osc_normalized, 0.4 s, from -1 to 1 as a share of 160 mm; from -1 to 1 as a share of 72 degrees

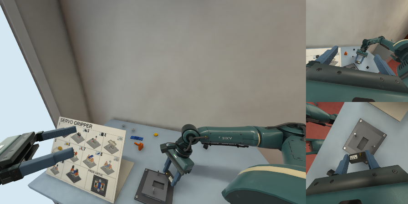R 322 -240 904, 2 37 -93, 100 -2 1, 49. L 400 49 1164, 9 -99 -7, -99 -9 12, 110. Base. Camera 111 -44 1360, 81 -44 -39, -48 -88 0

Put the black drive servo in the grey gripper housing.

[0.035, 0.054, 0.001, 0.135, 0.016, 0.188, 0.29, 0.000, 0.000, 0.000, 0.000, 0.000, 0.000, -1.00, 0.000, 0.000, 0.000]
